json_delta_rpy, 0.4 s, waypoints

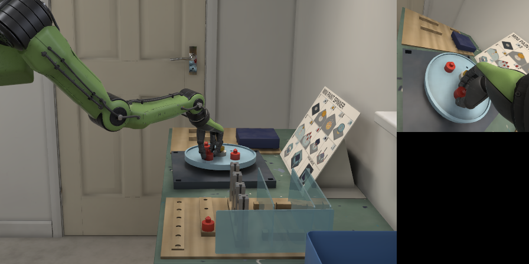R 686 -64 83, 1 2 -100, 98 19 1, 27, tips 15 26 125, 24 68 125, 6 68 125, -10 43 56. Base. Camera -360 -1423 627, 57 78 -27, 81 -59 1

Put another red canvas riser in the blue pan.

{"arm": {"position": {"x": 0.0, "y": 0.2, "z": -0.2}, "rotation": {"roll": -0.1, "pitch": 0.0, "yaw": -0.1}, "grip": 0.39, "thumb": {"thumb_x": -0.1, "thumb_y": -5.9, "thumb_z": 0.0}, "index": {"index_x": 0.0, "index_y": 4.5, "index_z": -0.1}, "middle": {"middle_x": 0.0, "middle_y": 4.6, "middle_z": -0.1}, "ring": {"ring_x": 0.0, "ring_y": -0.5, "ring_z": 2.0}}}
